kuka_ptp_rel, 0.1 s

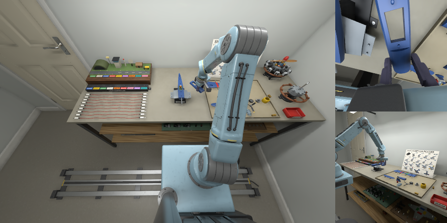R joints 9 42 6 102 -17 42 -47, 582 -44 110, 1 0 -100, 59 -81 0, 39. Torso joints 549. Base. Camera 9 185 722, 53 0 -85, -1 -100 0

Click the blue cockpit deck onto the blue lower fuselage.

PTP_REL {A1 -2.58, A2 -0.63, A3 -1.13, A4 0.40, A5 1.10, A6 0.67, A7 4.66}
GRIP(0.9)
